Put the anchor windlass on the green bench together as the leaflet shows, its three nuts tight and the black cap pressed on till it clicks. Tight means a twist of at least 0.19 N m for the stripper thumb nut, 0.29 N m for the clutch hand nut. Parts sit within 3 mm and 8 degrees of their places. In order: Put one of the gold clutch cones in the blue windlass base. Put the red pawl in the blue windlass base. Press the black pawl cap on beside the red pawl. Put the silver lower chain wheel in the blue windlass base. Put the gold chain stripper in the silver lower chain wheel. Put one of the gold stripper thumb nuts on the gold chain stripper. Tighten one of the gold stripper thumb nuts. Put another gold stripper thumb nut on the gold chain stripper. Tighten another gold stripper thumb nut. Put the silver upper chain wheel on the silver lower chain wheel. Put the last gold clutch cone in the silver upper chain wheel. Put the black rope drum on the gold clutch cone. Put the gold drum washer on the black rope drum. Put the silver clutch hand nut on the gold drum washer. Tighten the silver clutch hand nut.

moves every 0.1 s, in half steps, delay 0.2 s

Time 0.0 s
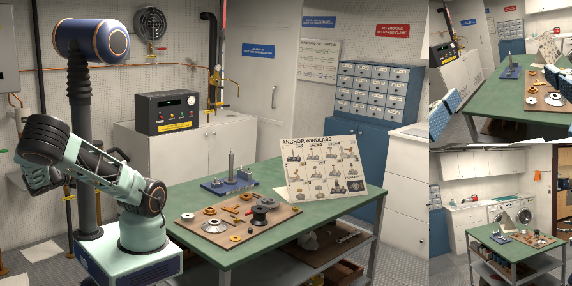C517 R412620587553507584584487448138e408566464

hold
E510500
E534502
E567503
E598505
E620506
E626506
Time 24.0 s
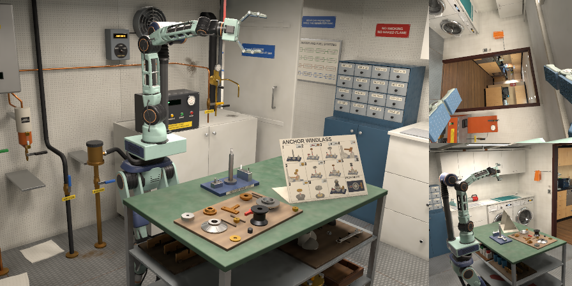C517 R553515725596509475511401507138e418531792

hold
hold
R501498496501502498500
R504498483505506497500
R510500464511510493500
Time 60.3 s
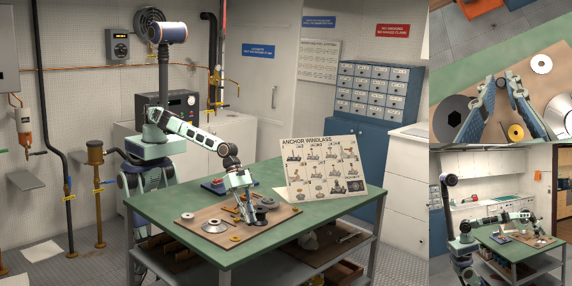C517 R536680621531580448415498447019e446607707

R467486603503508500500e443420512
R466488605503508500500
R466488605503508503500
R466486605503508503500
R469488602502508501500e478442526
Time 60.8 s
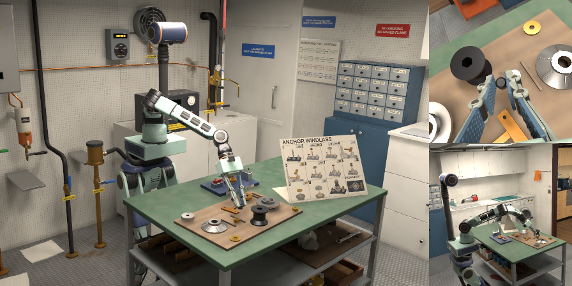C517 R527677646527580447412499453019e432584711

R469488602503510500500e479448527
R469488605503510500500e485448530
R467486603502508501500e491450532
R467486603502508501500e493454533
R467488603503508503500e497458534
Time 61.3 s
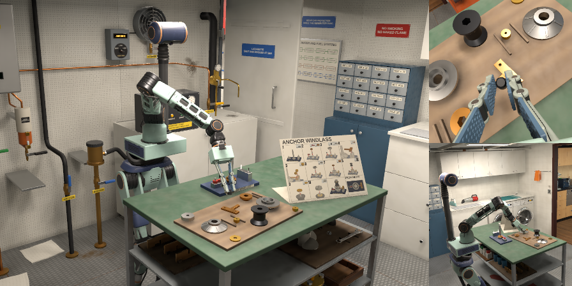C517 R516673677523580444408499461019e427569720

R468488602502508501500e500460534
R470488600502508501500
R474496583502508501500
R486512551
R495516525503502500500
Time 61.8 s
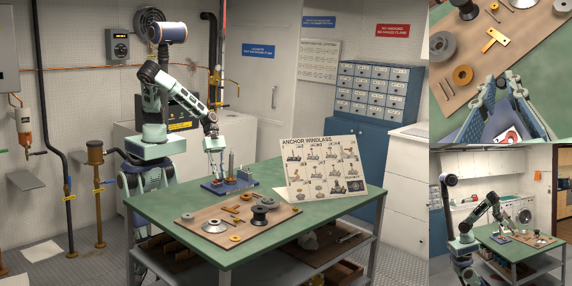C517 R507670700518580443405499468019e427558729

R499510510
hold
R502500501
hold
R499500510
R495500525
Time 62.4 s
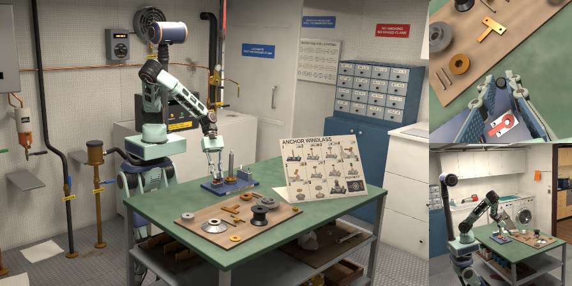C517 R506672703518581444405499469019e428559729

R493500536
R492502543499500502500e512496505
R491502548e515498504
R491502550
R492502540500500500500
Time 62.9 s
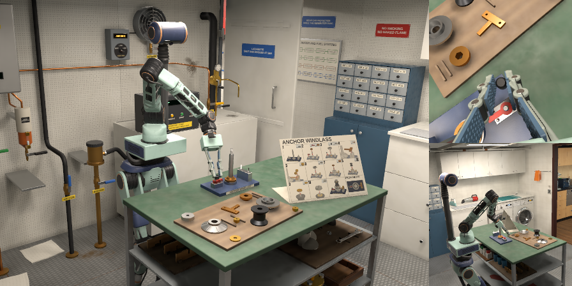C517 R504673713518580443405498468019e430557730

R495506525
R498508514
R500508506
R500508500
R500510500
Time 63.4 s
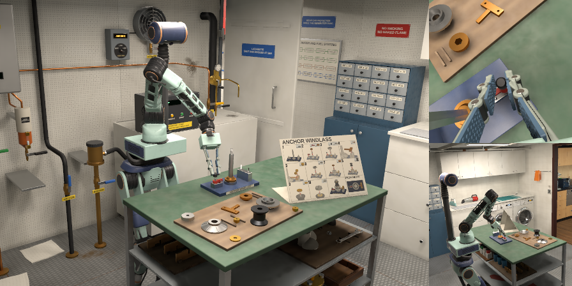C517 R503674720518580443405498468019e433557731

R500510500
R500508500
R500508500
hold
hold
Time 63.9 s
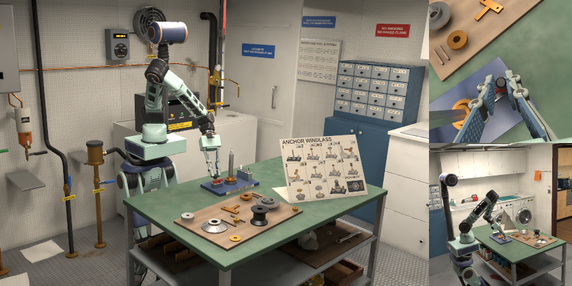C517 R503676720518580443405498468019e434559729

hold
R500504500
R500512500
R502514501
R500512503
R499516502
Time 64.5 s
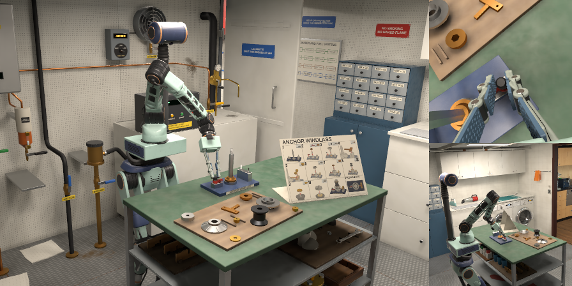C517 R503678720518580443405498469019e436560728

R499520502
hold
hold
R500520503504500501500
hold
